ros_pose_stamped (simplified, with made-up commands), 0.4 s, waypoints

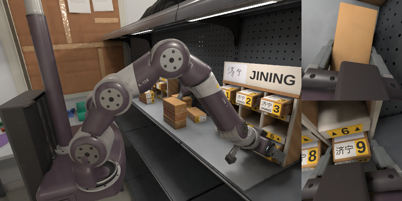R 630 -243 50, 80 14 -58, 16 -99 -1, 82. L 579 323 65, -12 55 -83, 98 21 0, 76. Base. Camera 126 -643 423, 23 92 -31, 96 -26 -6
right_pose: {position: {x: 0.6297, y: -0.2431, z: 0.0497}, orientation: {x: -0.887, y: -0.070, z: -0.455, w: 0.042}}
right_gripper: {position: 0.0821}
left_pose: {position: {x: 0.5790, y: 0.3234, z: 0.0648}, orientation: {x: -0.600, y: -0.744, z: -0.185, w: 0.228}}
left_gripper: {position: 0.0764}
base: {forward: 0.0000, left: 0.0000, turn_left: 0.000}

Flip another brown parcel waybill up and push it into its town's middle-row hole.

right_pose: {position: {x: 0.6184, y: -0.2451, z: 0.0494}, orientation: {x: -0.886, y: -0.070, z: -0.456, w: 0.041}}
left_pose: {position: {x: 0.5791, y: 0.3242, z: 0.0747}, orientation: {x: -0.600, y: -0.745, z: -0.185, w: 0.228}}
left_gripper: {position: 0.0698}
base: {forward: -0.0001, left: 0.0001, turn_left: 0.000}
